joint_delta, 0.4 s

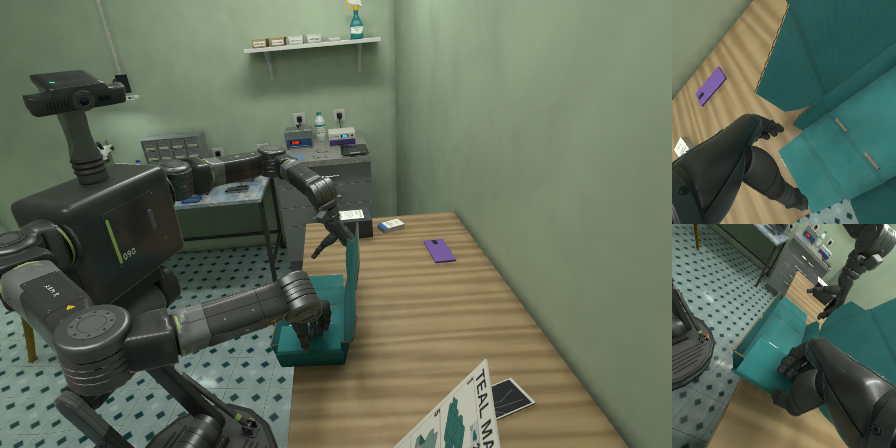R joints 84 23 -91 73 119 -65 -65, 489 -18 945, 0 0 -100, -27 96 0, 24, tips 15 27 124, 21 66 125, 4 66 125, -13 66 122, -27 68 109. L joints 80 64 -87 105 73 -78 58, 434 321 933, -39 -11 -91, -88 -25 41, 96, tips 15 12 123, 21 -104 125, 4 -106 126, -13 -107 122, -28 -104 102. Torso joints 333. Base. Camera 805 -613 1548, -32 84 -44, 95 31 -8

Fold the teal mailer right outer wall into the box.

R485502496506488511493501t500500500i501501501m500499500r500500500l500499500 L500499500498500500500500t500500500i500499500m500500500r500500500l500500500 B500500500
